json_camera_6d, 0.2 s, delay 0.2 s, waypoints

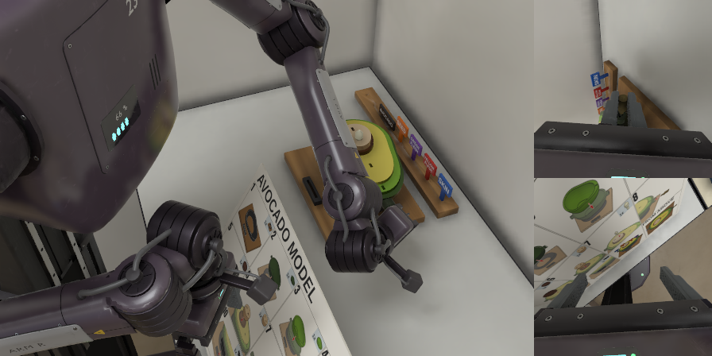R -65 212 858, 13 71 69, -31 69 -66, 110. L 235 90 1126, 52 -7 85, -58 70 42, 12. Base. Camera 955, -5 -70 -71
{"right": {"position": [-0.065, 0.212, 0.858], "rotation": [0.943, 0.130, -0.308, -0.309, 0.689, -0.656], "gripper": 0.110}, "left": {"position": [0.235, 0.090, 1.126], "rotation": [0.624, 0.713, -0.319, -0.584, 0.697, 0.416], "gripper": 0.012}, "base": [0.000, 0.000, 0.000]}

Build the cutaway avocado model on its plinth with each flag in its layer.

{"right": {"position": [-0.065, 0.212, 0.858], "rotation": [0.943, 0.129, -0.308, -0.309, 0.689, -0.656], "gripper": 0.110}, "left": {"position": [0.234, 0.089, 1.127], "rotation": [0.624, 0.713, -0.319, -0.583, 0.697, 0.416], "gripper": 0.000}, "base": [0.000, -0.001, 0.000]}
